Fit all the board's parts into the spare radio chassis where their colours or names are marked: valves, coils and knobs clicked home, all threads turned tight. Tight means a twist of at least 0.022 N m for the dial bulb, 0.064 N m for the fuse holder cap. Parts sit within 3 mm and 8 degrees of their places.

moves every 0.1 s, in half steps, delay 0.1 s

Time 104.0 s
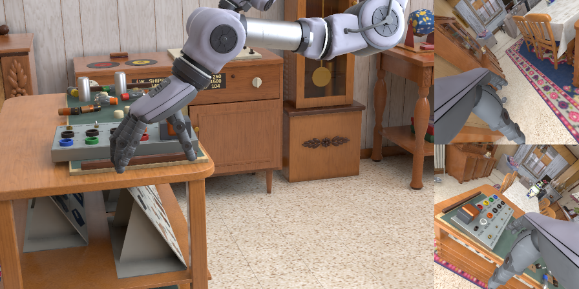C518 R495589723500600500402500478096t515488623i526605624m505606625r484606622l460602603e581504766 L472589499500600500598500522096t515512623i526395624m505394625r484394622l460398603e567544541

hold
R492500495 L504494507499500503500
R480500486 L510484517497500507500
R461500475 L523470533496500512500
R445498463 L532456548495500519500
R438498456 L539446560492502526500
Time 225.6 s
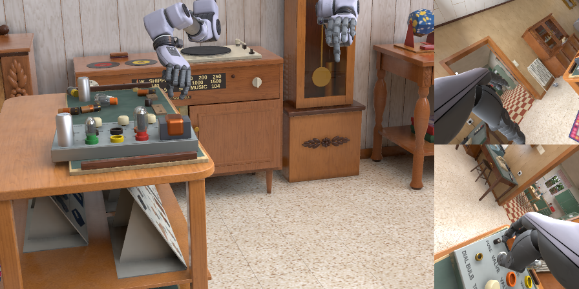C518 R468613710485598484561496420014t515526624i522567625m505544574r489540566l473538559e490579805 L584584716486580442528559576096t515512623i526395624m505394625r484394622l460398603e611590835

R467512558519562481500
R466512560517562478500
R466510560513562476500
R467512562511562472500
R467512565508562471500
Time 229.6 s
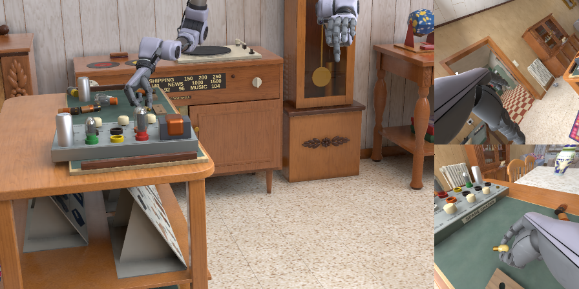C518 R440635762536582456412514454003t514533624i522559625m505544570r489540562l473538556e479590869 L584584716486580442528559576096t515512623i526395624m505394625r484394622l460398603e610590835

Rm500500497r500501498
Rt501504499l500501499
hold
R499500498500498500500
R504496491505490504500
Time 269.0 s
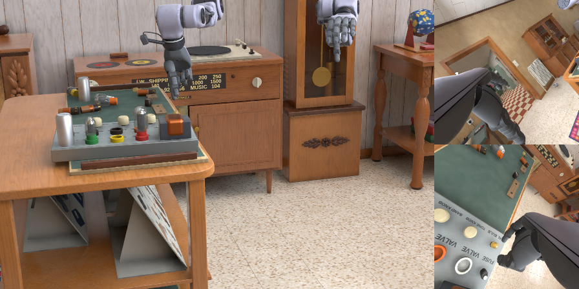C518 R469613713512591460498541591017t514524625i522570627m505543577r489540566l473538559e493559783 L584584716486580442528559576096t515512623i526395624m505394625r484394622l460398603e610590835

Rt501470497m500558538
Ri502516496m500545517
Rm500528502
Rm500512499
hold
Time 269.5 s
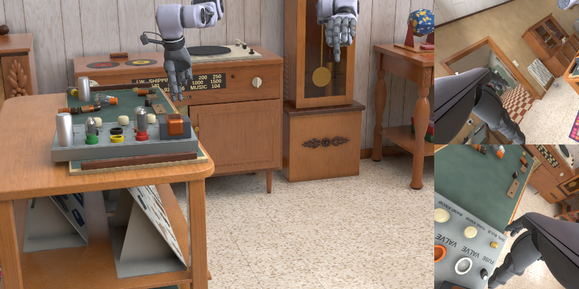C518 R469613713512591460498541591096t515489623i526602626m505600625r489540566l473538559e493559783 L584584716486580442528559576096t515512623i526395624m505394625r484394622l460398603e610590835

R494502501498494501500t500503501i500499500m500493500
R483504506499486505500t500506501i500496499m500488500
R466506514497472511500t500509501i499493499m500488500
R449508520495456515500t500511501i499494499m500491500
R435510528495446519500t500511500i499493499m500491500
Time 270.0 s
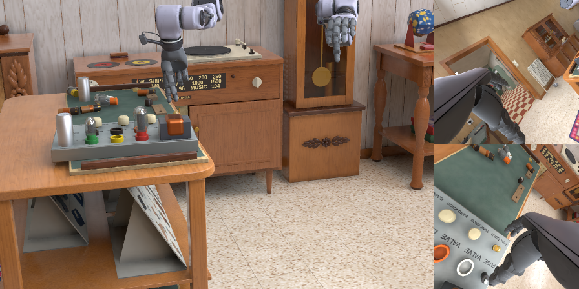C518 R465614714513591460486542590086t515494624i525595626m505595625r489540566l473538559e492561785 L584584716486580442528559576096t515512623i526395624m505394625r484394622l460398603e610590835

R425508534497440523500t500511500i499492500m500489500
R422504538501440528500t500511500i499490500m500489500
R422500541503442531500t499510500i499489500m500495500
R423496547505444535500t499509500i500495500m500495500
R424490551510446539500t500503500i500495500
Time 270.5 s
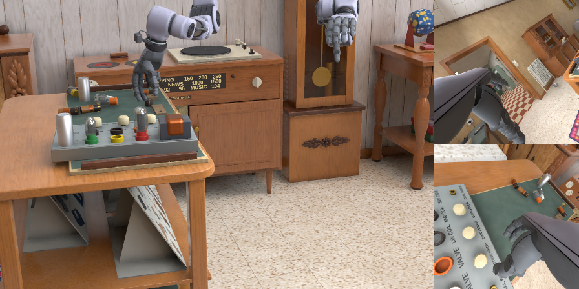C518 R445615724513593467433533566056t515510625i524582625m505580625r489540566l473538559e490572796 L584584716486580442528559576096t515512623i526395624m505394625r484394622l460398603e611590835

R427486554513450541500t500503500
R428480555516452542500i500497500
R434476557520454544500t500507499i500495499m500496499r500500498l500500498
R439472558523456545500t500500499i500499500m500499500r500500501l500500501
R445470559527460544500t500499500i500501500m500501500r500500501l500500501
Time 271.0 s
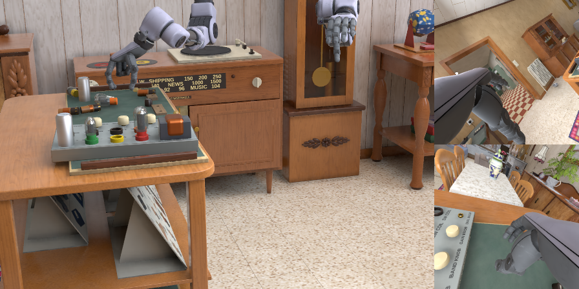C518 R424611739489598482404495527045t515516625i523577625m505577625r489540566l473538559e488583813 L584584716486580442528559576096t515512623i526395624m505394625r484394622l460398603e611590835

R448468560533462546500t500497500r500500501l500500501
R456468555533464543500m500501500
R461470554538464543500
R465472554541468541500
R467474553546470540500
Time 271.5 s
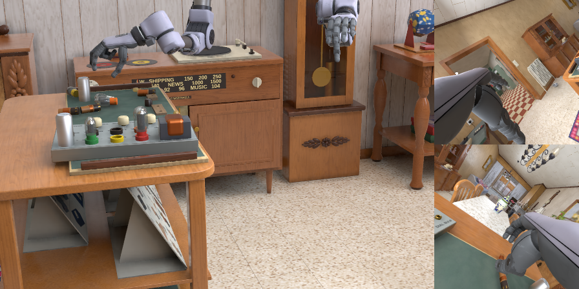C518 R410602755454589501412455484047t515516624i523577625m505578625r489540566l473538560e484590832 L584584716486580442528559576096t515512623i526395624m505394625r484394622l460398603e611590835

R469478549547474539500
R473484547551476537500
R474488546554478535500
R475492543555482532500
R475496543555484532500
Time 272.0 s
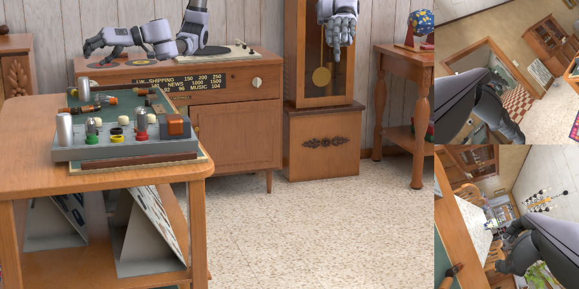C518 R401595770424561522440447441047t515516624i523577625m505578625r489540566l473538560e478591849 L584584716486580442528559576096t515512623i526395624m505394625r484394622l460398603e611590835

R475500543556488531500
R476502541554492530500
R477502535549494531500
R481504530541498533500
R483506527538502540500
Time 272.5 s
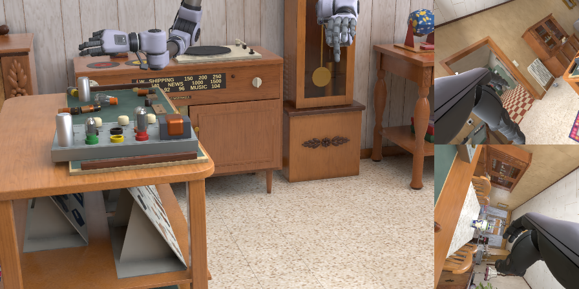C518 R394593781409521535460471413047t515516624i523577625m505578625r489540566l473538560e471589863 L584584716486580442528559576096t515512623i526395624m505394625r484394622l460398603e611590835

R484506524538502531500
R481502523538500509500
R481500526540500501500
R478500530536502506500
R478500532539502514500
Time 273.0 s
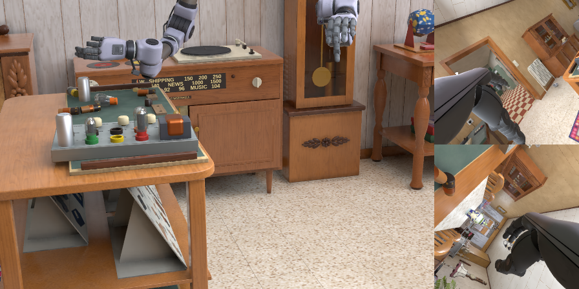C518 R389593788407489536464497407047t515516624i523577625m505578625r489540566l473538560e465586869 L584584716486580442528559576096t515512623i526395624m505394625r484394622l460398603e611590835

R474500537551502518500
R473500540559504520500
R472500538560506522500
R472500536561506524500
R472498536561506526500
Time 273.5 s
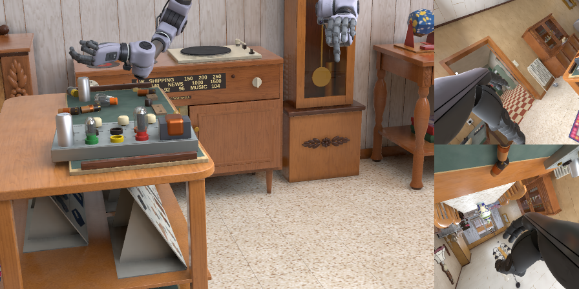C518 R383591797412461527460531414047t515516624i523577625m505578625r489540566l473538560e458581878 L584584716486580442528559576096t515512623i526395624m505394625r484394622l460398603e611590835

R471498537559506527500
R474496534559504527500
R476496533560504529500
R475496532559504532500
R476496529558506530500
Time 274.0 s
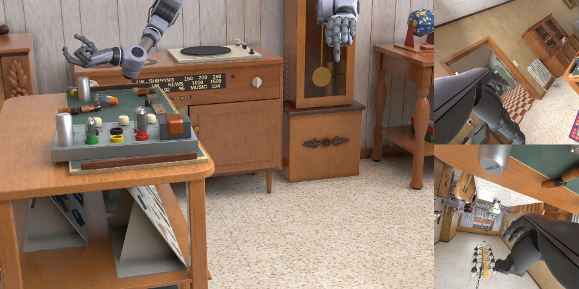C518 R376589806429430496442562448047t515516624i523577625m505578625r489540566l473538560e451573885 L584584716486580442528559576096t515512623i526395624m505394625r484394622l460398603e611590835

R477498528558506530500
R479498527559504532500
R481498526558502533500
R481500523558502533500
R482502520558502533500
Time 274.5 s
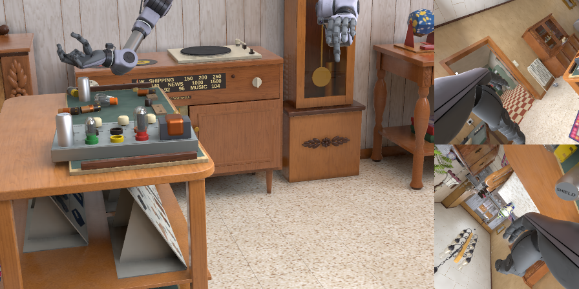C518 R371589812448425460423562483047t515516624i523577625m505578625r489540566l473538560e443564891 L584584716486580442528559576096t515512623i526395624m505394625r484394622l460398603e611590835

R485504521556502534500
R485506521555502537500
R486510520555502537500
R488512519555500537500
R489514521554496535500
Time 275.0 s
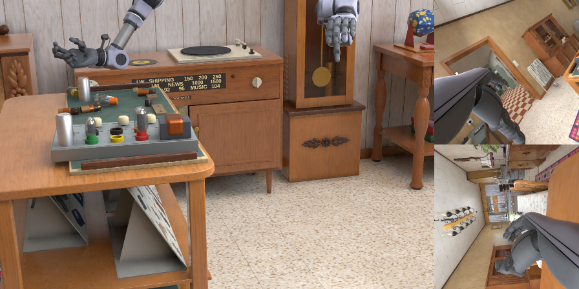C518 R367591817471446421406531513047t515516624i523577625m505578625r489540566l473538560e437556894 L584584716486580442528559576096t515512623i526395624m505394625r484394622l460398603e611590835

R490518522556494534500
R490522522546494540500
R492526521530496550500
R496528521529494548500
R498526520545494538500
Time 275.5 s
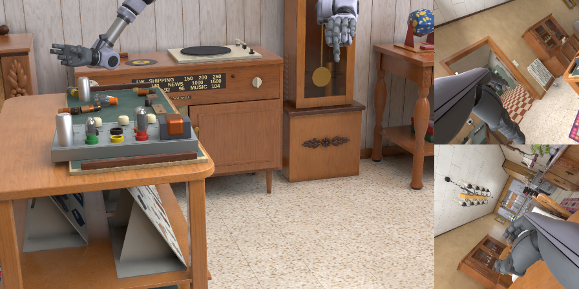C518 R365597822489478403402487514047t515516624i523577625m505578625r489540566l473538560e434554893 L584584716486580442528559576096t515512623i526395624m505394625r484394622l460398603e610590835

R495518522555496525500
R495516522559498509500
R499522526561496505500
R500530535561488512500
R498536543561482519500
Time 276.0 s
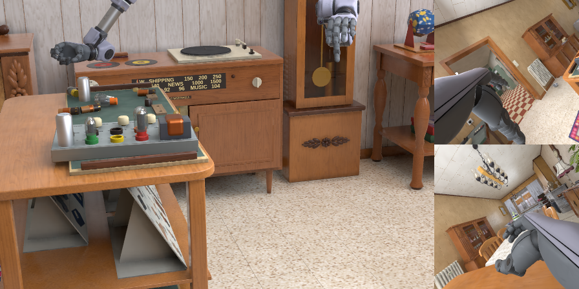C518 R365605828494526404407464496047t515516624i523577625m505578625r489540566l473538560e428540897 L584584716486580442528559576096t515512623i526395624m505394625r484394622l460398603e611590835

R499540545560480525500
R502544541554482523500
R500550535544486518500
R500550523531490512500
R501544509515496505500
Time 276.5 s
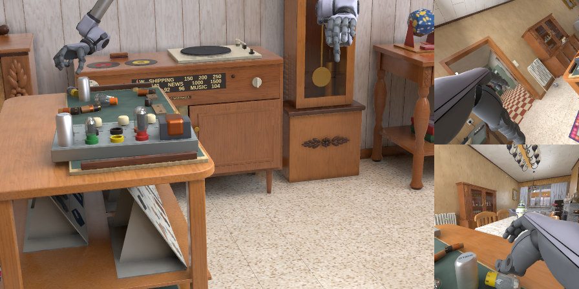C518 R365617839499567426417458464047t515516624i523577625m505578625r489540566l473538560e423531896 L584584716486580442528559576096t515512623i526395624m505394625r484394622l460398603e610590835

R499532503
R500514500503500501500
hold
hold
R500500500
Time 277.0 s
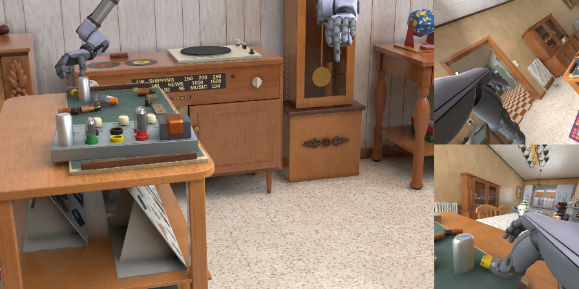C518 R365626842498574433420459457047t515516624i523577625m505578625r489540566l473538560e425536896 L584584716486580442528559576096t515512623i526395624m505394625r484394622l460398603e610590835

R500510500
R498524501
R501536502497500499500
R500542500
R498542501499500498500t500504500i500497500m500497500
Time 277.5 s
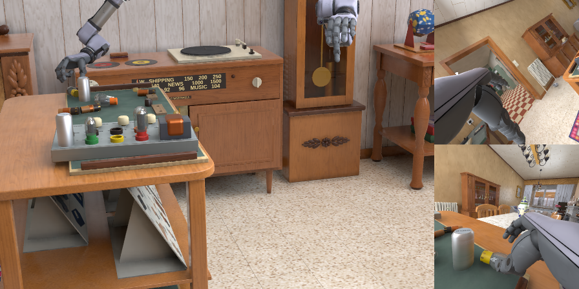C518 R365629842498574433420459457047t515516624i523577625m505578625r489540566l473538560e427542895 L584584716487580442528559576096t515512623i526395624m505394625r484394622l460398603e610590835

R498532501t500505500i500495500m500495500
R500520500
Rt500504500i500495500m500495500
Rt500504500i500496500m500496500
Ri500496500m500495500
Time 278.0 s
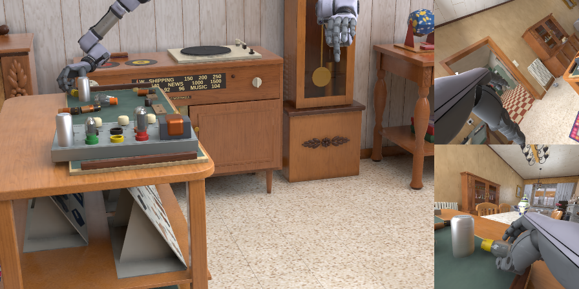C518 R365637842499573432419459457037t515521624i523572625m505573625r489540566l473538560e430551890 L584584716487580442528559576096t515512623i526395624m505394625r484394622l460398603e610590835

Rt500503500i500496500m500495500
Rt500499500i500495500m500501500
Rt501514497i500494499m500494498r500500499l500500499
Rt503530490i499487496m500487494r500500497l500500497
Rt505541483i499481493m500480492
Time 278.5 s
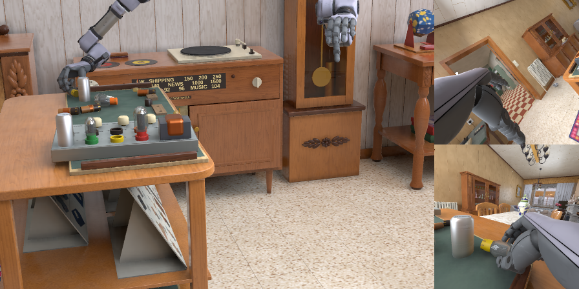C518 R365637842499574432419459457030t515523624i522568626m505569625r489540566l473538559e430551890 L584584716486580442528559576096t515512623i526395624m505394625r484394622l460398603e610590835

Rt504539484r500500497
R500498500t504539484i498479493m500479492r500500497l500500498
R498484501m500479491l500500498
R498470501t505539483r500500497l500500498
R498466501r500501497l500500498
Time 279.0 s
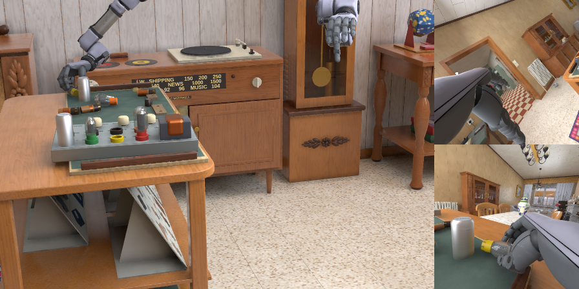C518 R365636842499574432419459457028t514525624i522567625m505568625r489540561l473538556e430549891 L584584716486580442528559576096t515512623i526395624m505394625r484394622l460398603e610590835

R500470500
R502480499i498481493r500501497l500501498
hold
hold
Rt507540482r500501499l500501498
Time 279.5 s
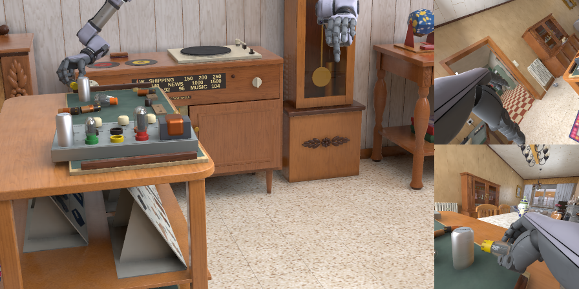C518 R365630842499574433419459457028t513525624i522567625m505568625r488542557l473538553e427542895 L584584716486580442528559576096t515512623i526395624m505394625r484394622l460398603e611590835

R500498500
R500482500
R500464500497500499500
R501448497491498501500
R504440495479498501500
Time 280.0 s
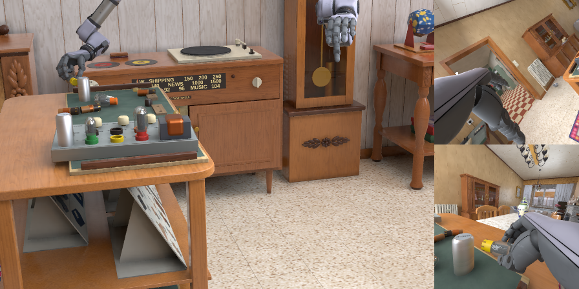C518 R365626842499573432419459457027t514525624i522567625m505568625r488542556l472539551e426537895 L584584716486580442528559576096t515512623i526395624m505394625r484394622l460398603e611590835

R506446491462498500500
R511456487446500496500
R515468482437504489500
R515472479436508483500
R516470476440512475500
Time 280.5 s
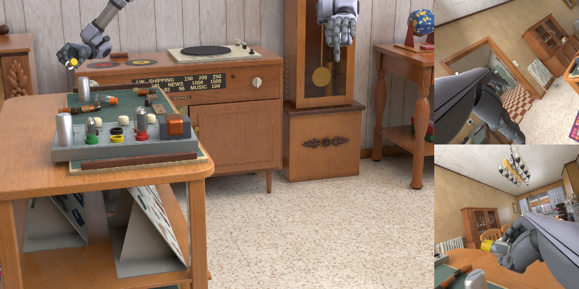C518 R367611838500537407417449479027t514525624i522567625m505568625r488542556l472539551e429542896 L584584716486580442528559576096t515512623i526395624m505394625r484394622l460398603e610590835

R517468473445514468500
R521462469449520463500
R526460463453524465500
R528464457448520476500
R525470457442516489500
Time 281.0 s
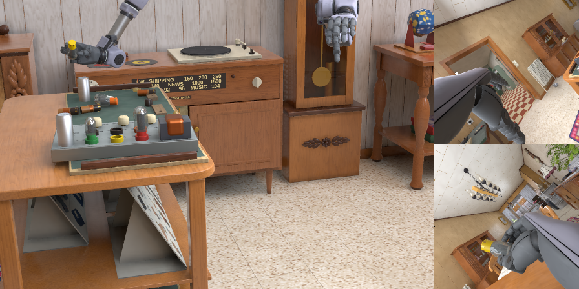C518 R372599829487491401405474515027t514525624i522567625m505568625r488542556l472539551e435548899 L584584716486580442528559576096t515512623i526395624m505394625r484394622l460398603e610590835

R523480460437510489500t508540482l500501500
R518488468439504481500
R516490472446500470500
R515490475453496458500
R514490477464492449500
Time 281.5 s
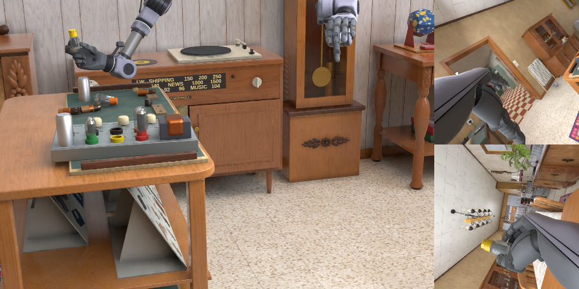C518 R377593821475448419404501529027t516525624i522567625m505568625r488542556l472540551e444564893 L584584716487580442528559576096t515512623i526395624m505394625r484394622l460398603e610590835

R515490479472490442500
R516492476473490444500
R519496470468492444500
R521498466465496446500t504540482m500481492
R521502466462498448500
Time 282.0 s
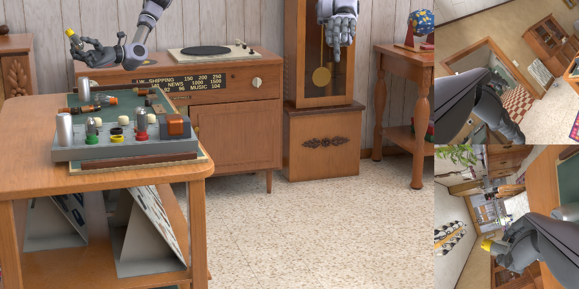C518 R380591813448443436421560511027t517525624i522567625m505568625r488542556l472540551e445560899 L584584716486580442528559576096t515512623i526395624m505394625r484394622l460398603e610590835

R521504466459500452500
R522506463455502453500
R520512464454502455500
R520520467458500458500
R516536476470500469500
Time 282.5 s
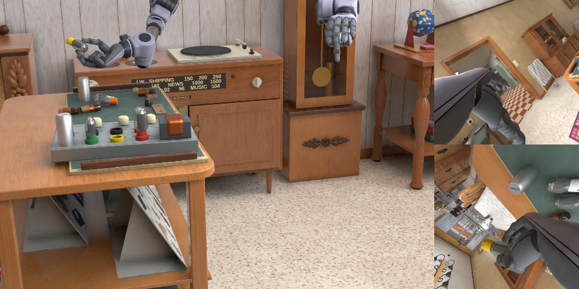C518 R385593805423450459455587479027t516525624i522567625m505568625r488542556l472540551e451565898 L584584716487580442528559576096t515512623i526395624m505394625r484394622l460398603e610590835

R509550485480500479500
R505552492488498488500
R501538497
R500522500
hold
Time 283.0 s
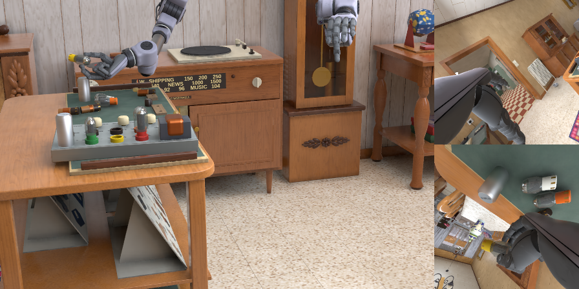C518 R387605802417456465467588467027t516526624i522567625m505568625r488542556l472540551e457573893 L584584716487580442528559576096t515512623i526395624m505394625r484394622l460398603e610590835

Rt504539483
hold
B501500499
B508503494
B520508484
B533513472
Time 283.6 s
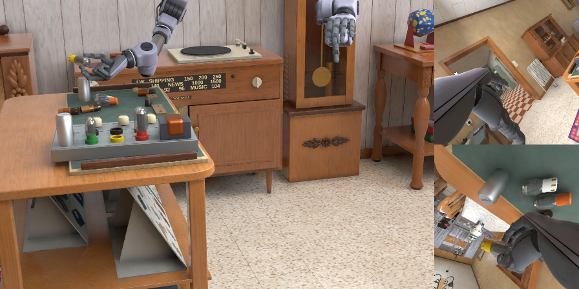C518 R386605802417456466466589468027t516526624i522567625m505568625r488542556l472540551e458573893 L583584714486580442529559575096t515512623i526395624m505394625r484394622l460398603e610590834

B544517462
B551519457
B556520453
B555520453
B550519457
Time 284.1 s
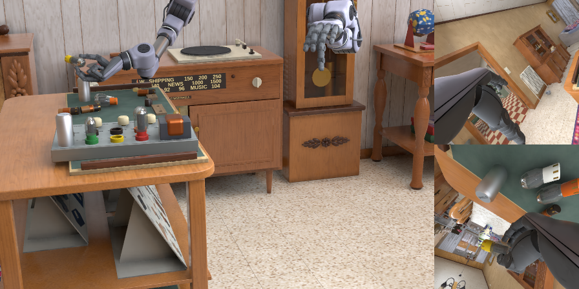C518 R383605800413456477462589473027t516526624i522567625m505568625r488542556l472540551e466573880 L566584686478580445539559571096t515512623i526395624m505394625r484394622l460398603e609590800

B542516465
B530511475
R499500505500502500500t503539483 B517506485
B507504492
B509508490
